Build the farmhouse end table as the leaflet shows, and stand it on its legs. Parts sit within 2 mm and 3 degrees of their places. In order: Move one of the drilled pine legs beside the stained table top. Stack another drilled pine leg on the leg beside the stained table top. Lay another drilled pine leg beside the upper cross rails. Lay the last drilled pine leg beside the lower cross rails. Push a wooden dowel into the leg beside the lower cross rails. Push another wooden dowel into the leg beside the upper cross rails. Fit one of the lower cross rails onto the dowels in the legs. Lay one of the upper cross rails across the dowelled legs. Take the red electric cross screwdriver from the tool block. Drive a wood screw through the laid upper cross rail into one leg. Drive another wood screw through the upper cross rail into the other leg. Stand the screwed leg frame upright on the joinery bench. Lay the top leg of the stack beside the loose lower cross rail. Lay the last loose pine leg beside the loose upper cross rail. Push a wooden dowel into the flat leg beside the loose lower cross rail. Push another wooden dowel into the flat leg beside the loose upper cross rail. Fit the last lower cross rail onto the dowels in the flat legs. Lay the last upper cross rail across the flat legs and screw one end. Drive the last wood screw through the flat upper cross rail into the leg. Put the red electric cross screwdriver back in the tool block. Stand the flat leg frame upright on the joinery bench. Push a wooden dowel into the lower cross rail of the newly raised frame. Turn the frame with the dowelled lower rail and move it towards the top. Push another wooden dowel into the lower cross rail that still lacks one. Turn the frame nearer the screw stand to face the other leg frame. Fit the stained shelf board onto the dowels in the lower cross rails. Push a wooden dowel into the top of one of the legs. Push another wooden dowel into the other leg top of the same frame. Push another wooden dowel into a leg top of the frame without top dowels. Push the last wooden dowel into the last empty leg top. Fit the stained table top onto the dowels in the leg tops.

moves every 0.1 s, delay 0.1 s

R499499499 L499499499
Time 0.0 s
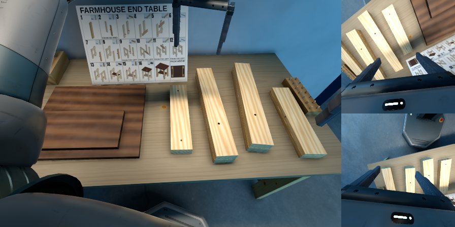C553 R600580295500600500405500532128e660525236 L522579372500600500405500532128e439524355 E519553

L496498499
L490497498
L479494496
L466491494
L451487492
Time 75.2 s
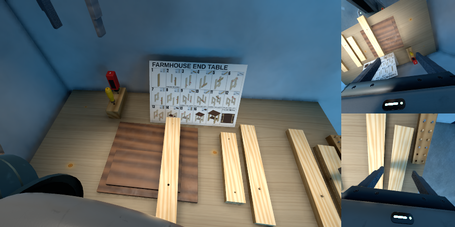C553 R688675301500600500599500487103e661583224 L439557359500600500405500532128e369523323 E519553

R500509499
R500520498
R500529498
R500534497
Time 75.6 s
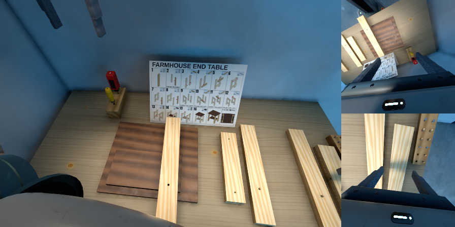C553 R689680301500600500599500487103e660585225 L439557359500600500405500532128e369523323 E519553

R500535497
R499533498
R499531498
R499526498
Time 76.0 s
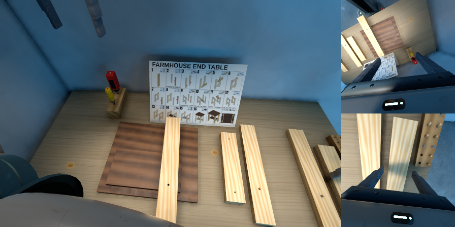C553 R689690301500600500599500487103e658590228 L439557359500600500405500532128e369523322 E519553

R499520499
R500512499
hold
hold
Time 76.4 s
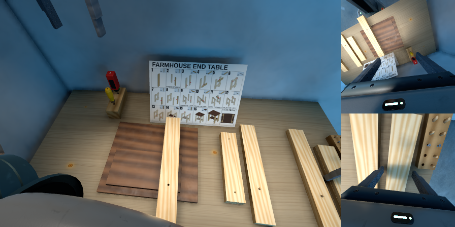C553 R689696301500600500599500487103e656593230 L439557359500600500405500532128e369523322 E519553

R499500499500500500460
R499499499500500500460
R499499499500500500460
R499499499500500500460
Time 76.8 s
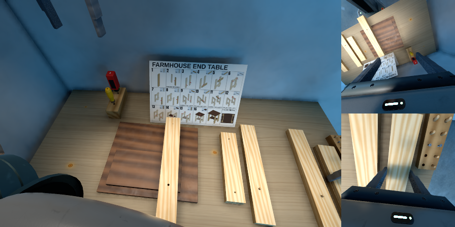C553 R689696301500600500599500487077e656593230 L439557359500600500405500532128e369523322 E519553

R499499499500500500490
R499499499500500500490
R499499499500500500490
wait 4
R500493500
R499487500
R498478500500502500500
R494472500500505500500
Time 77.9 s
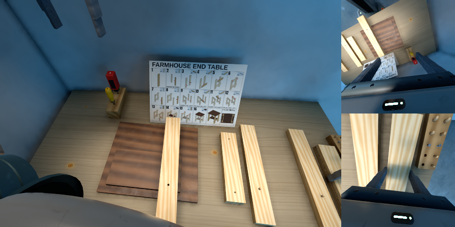C553 R688694300500600500599500487077e657592229 L439557359500600500405500532128e369523322 E519553

R486470500500510500500
R479471500500515500500
R470471502500522500500
R463472502500527500500
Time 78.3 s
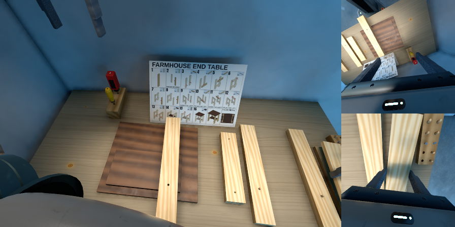C553 R683685301500600500596500473077e659587225 L439557359500600500405500532128e369523322 E519553

R459474502500530500500
R457479502500531500500
R457485502500532500500
R455491502500533501500
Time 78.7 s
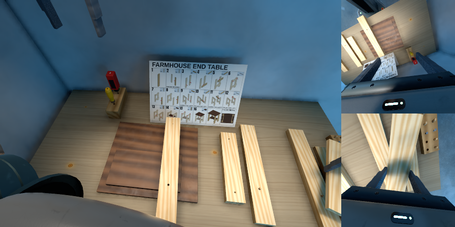C553 R671679302501600500582499443077e660585221 L439557359500600500405500532128e369523323 E519553

R452495502500536501500
R448497503501538500500
R444498503501540500500e497508505
R443498503500541500500
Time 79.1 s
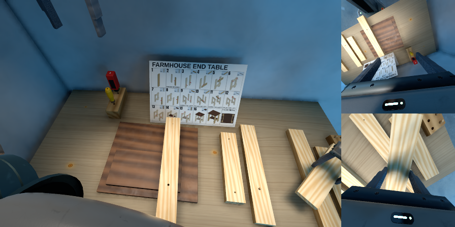C553 R656678303501600500554500416077e660587220 L439557359500600500405500532128e369523322 E519553

R443498503500542501500
R445499503500541501500
R450499502500538500500
R456499502500532500500
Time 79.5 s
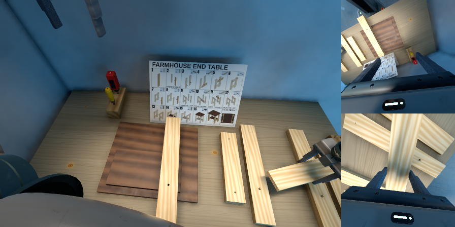C553 R639678304501600500513500401077e658591223 L439557359500600500405500532128e370523322 E519553

R467498501500525500500
R477498501500517500500
R487498500500510500500
hold
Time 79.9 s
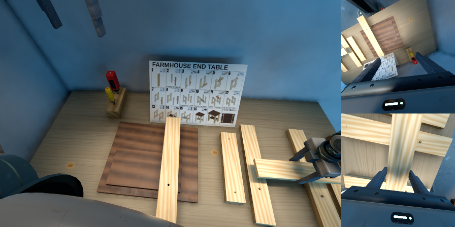C553 R630678305501600500490500400077e657594225 L439557359500600500405500532128e370523322 E519553

hold
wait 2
R499501495
R498504489
R497510478
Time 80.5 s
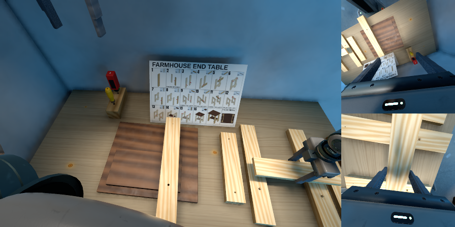C553 R629678304501600500489500401077e656595225 L439557359500600500405500532128e370523322 E519553

R496515469
R495519462
R495521460500499501500
R496520466
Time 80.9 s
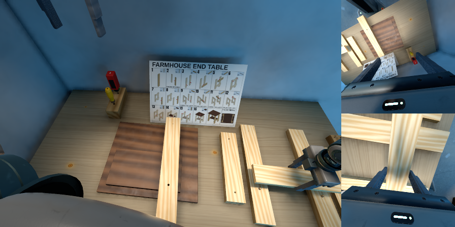C553 R628683295501600500489500401077e657594217 L439557359500600500405500532128e369523322 E519553

R497518475
R498515486
R498513493
R499510497
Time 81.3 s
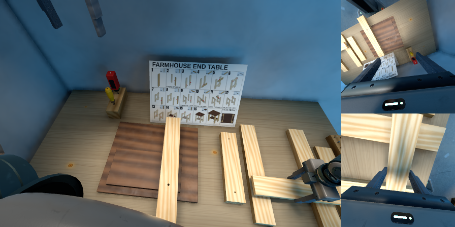C553 R628689288500600500490500401077e657594213 L439557359500600500405500532128e370523323 E519553

R499507499
R500504499
hold
hold
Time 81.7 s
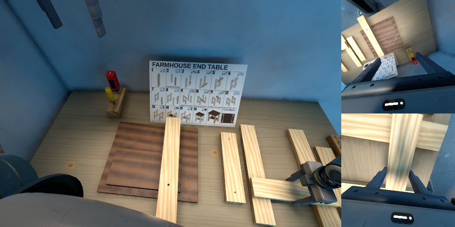C553 R628691288500600500489500401077e657595213 L439557359500600500405500532128e370523323 E519553

hold
R500501499500500499516
hold
R499501499
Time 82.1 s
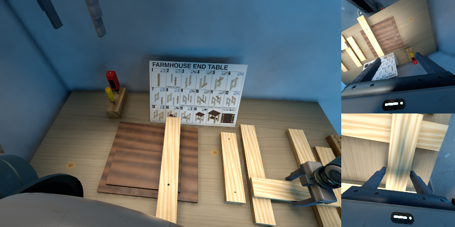C553 R628692288501600500489500401093e657595213 L439557359500600500405500532128e370523323 E519553

hold
R499498499
R500494499
R500488499
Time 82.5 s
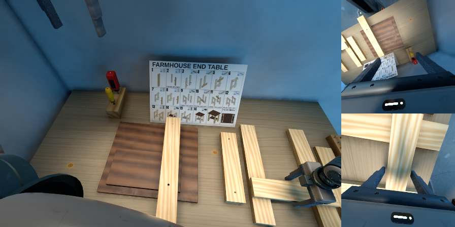C553 R627691287501600500489500401093e657595213 L439557359500600500405500532128e370523323 E519553

R502479499
R505474499500500501460
R513477498500500501460e507482495
R525485496500500501460e507481493
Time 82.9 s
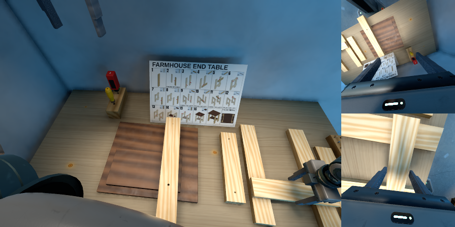C553 R629685287501600500489500401053e658592212 L439557359500600500405500532128e370523323 E519553

R539492494500500500460
R552496494500500500460
R561498493
R563499492
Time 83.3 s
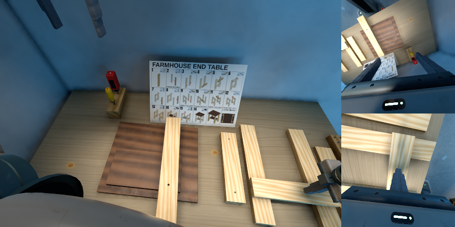C553 R643683286500600500489500401000e660586209 L439557359500600500405500532128e370523323 E519553

R555501493
R543504494
R527509496
R514514498
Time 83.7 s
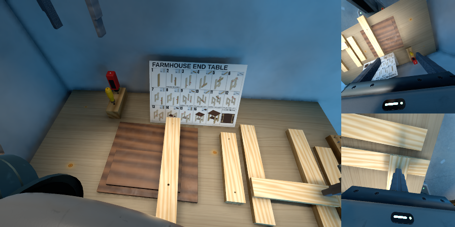C553 R658685284500600500489500401000e661583206 L439557359500600500405500532128e369523323 E519553

R505516499
R502516499
R501514499
R500514499
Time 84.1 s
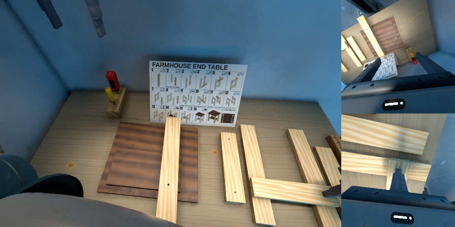C553 R659689284500600500489500401000e661585207 L439557359500600500405500532128e370523323 E519553

R500515499
R500516499
R500515499500500500500
hold
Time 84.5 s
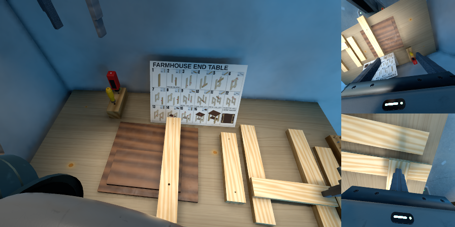C553 R660690285500600500489500401000e661586208 L440558360500600500405500532128e371523324 E519553

hold
hold
R500509499
R500502499
R499491499
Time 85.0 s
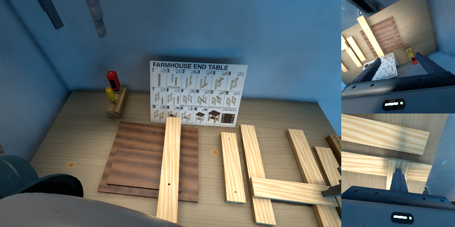C553 R660689285499600500489500401000e661586208 L440558360500600500405500532128e371523324 E519553

R496481499
R487477501
R475480501
R458488503
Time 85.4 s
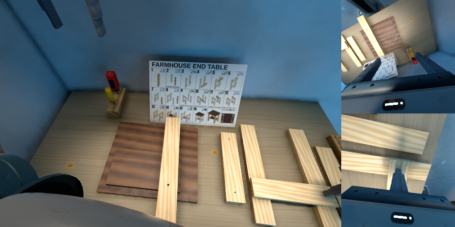C553 R657685284500600500489500401000e661583206 L439557359500600500405500532128e369523322 E519553

R444495505e498508511
R430498507e495517516
R422499508e493523521
R416499509
